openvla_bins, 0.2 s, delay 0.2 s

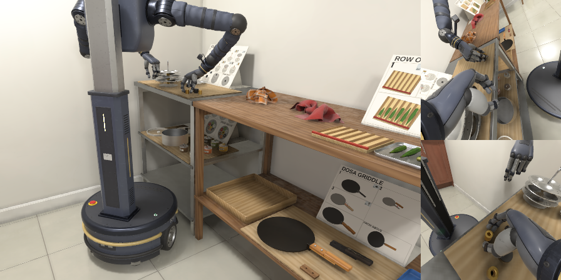R -130 -282 1699, -24 97 -5, -85 -19 49, 32, tips 15 23 124, 24 71 125, 7 71 125, -10 41 66, -21 39 59. L -353 -384 1802, -2 95 32, -87 -17 46, 21, tips 15 -28 124, 24 -65 126, 7 -65 126, -9 -40 66, -21 -39 60. Base. Camera 1168, 2 -95 -33

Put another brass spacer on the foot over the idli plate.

128 128 128 128 126 128 64 128 133 128 128 124 129 128 122 128 128 128 128 128 128 128 128 128 128 128 128 128 58 128 128 128 128 128 128 128 128 128 128 128 128 128 128 128 128 128 128
